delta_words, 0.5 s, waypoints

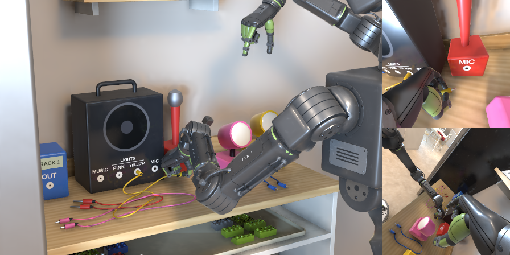R 195 215 1727, -6 100 3, -79 -3 -61, 58, tips 16 -3 124, 15 95 126, 6 44 75, -10 40 67, -22 39 60. L -33 612 1738, 18 93 33, 87 0 -49, 0, tips 16 -35 106, 19 -55 108, 7 -45 63, -10 -44 55, -22 -42 50. Base. Camera 627, 0 25 97, 100 0 0

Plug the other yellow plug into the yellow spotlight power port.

R near 1 close 27t500518484i501482482m500500500r500500499l500500500 L right 51 up 25 near 48 tipaway 10 cw 9 tipright 13t503483489i504518487m500500500r500500499l500501501 B500500500
